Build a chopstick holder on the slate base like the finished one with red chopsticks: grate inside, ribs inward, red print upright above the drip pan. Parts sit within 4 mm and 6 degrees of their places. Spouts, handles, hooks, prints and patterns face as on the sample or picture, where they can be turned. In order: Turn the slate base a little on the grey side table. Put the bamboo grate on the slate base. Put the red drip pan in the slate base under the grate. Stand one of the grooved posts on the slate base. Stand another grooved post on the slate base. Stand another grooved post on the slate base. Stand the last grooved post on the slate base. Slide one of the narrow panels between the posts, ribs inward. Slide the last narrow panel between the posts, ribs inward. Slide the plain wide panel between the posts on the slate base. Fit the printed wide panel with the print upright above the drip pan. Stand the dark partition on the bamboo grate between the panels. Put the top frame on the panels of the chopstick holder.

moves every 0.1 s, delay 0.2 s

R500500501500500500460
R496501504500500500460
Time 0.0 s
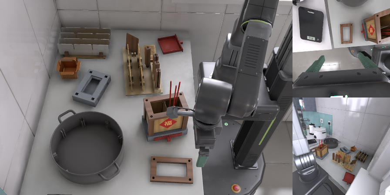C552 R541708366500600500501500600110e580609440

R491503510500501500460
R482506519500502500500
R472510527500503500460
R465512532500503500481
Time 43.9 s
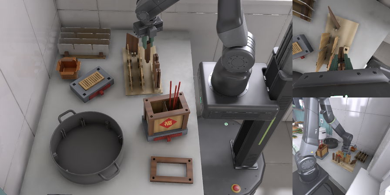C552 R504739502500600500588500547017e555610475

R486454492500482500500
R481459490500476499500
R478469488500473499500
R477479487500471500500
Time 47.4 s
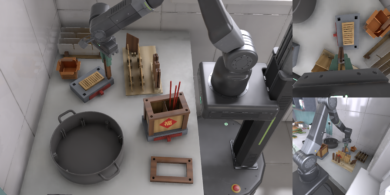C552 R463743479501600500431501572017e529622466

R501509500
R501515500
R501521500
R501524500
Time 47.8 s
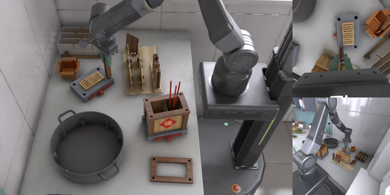C552 R463744479501600500431501572017e529622466

R501521500
R501518500
hold
hold
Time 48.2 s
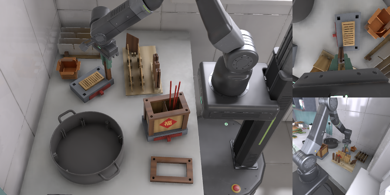C552 R463747479500600500431501572017e527624466

R501508500
R501502500
R501500500
R501499500500501500513
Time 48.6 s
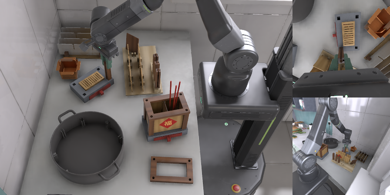C552 R463747479500600500431500572017e527624466

hold
hold
hold
hold
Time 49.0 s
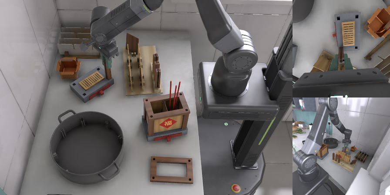C552 R463747479500600500431500572017e528623466

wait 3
R501493500
R502484500
R505472500
R510464500500502500503
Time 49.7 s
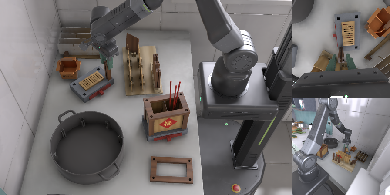C552 R463746479500600500431501573030e528623466

R525471500500507500500
R540484500500511500500
R547493500500513500500
R549498501500513500500
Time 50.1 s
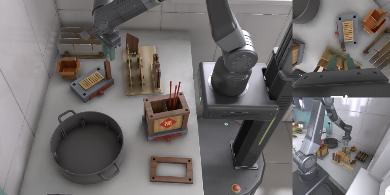C552 R469733479500600500435500576030e539616466

R550500501500513500500
R550500500500513499500
R550500500500514499500
R548501501500513500500
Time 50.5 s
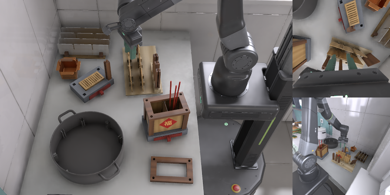C552 R490732480499600500451500587033e556609467

R540505501500510500500
R529510500500508499500
R515512500
R504510500500501500500
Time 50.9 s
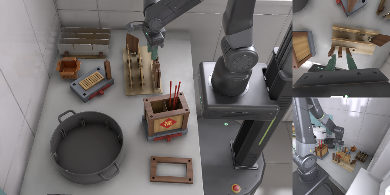C552 R510733481499600500469500595033e572606467

R500506500
R500502500
hold
R500500500
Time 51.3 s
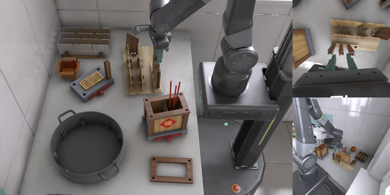C552 R514737481500600500473500596033e570606467

hold
hold
R500509500
R500518500
R500524500
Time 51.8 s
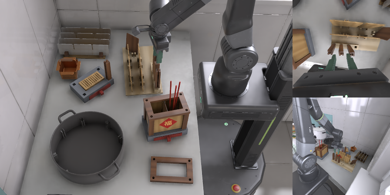C552 R514738481500600500473500596033e570606467

R500524500
R500516500
R500508500
R501503500
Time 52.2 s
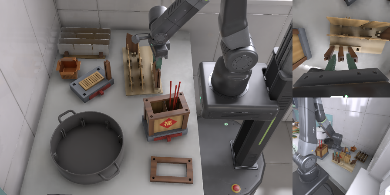C552 R514748481500600500473500596033e559609467

hold
hold
R500499500500500500467
hold
